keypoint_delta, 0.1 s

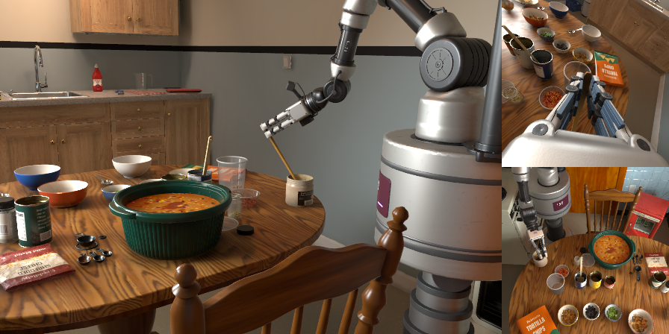R 68 238 1489, -74 54 40, 43 -9 90, 15. Camera 483, 0 24 97, 100 -2 0

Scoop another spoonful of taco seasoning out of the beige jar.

R503500512517501531509506502
